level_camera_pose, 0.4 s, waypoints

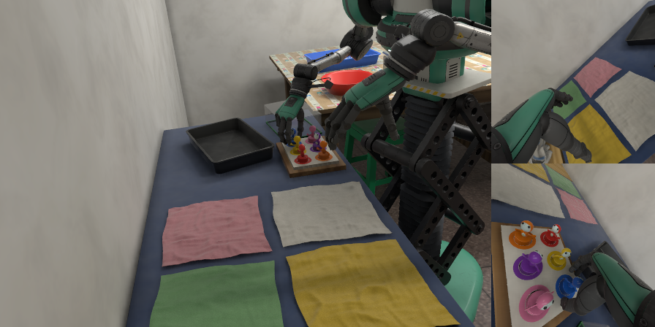R 97 558 1289, -1 100 1, -68 0 -74, 51, tips 15 14 125, 24 80 126, 7 80 126, -10 40 66, -22 39 59. L 187 332 733, 0 100 1, 100 1 -6, 96, tips 15 12 123, 21 -106 124, 4 -106 125, -13 -107 122, -28 -104 102. Base. Camera 608, -5 44 90, 99 11 0
R524640572499600501432500426051t500500500i500500500m500500500r500500500l500500500 L547583433500600501600501494096t500500500i500500500m500500500r500500500l500500500 B500500500

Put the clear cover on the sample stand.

R524623574499600501434500425051i500499500m500499500l500500499
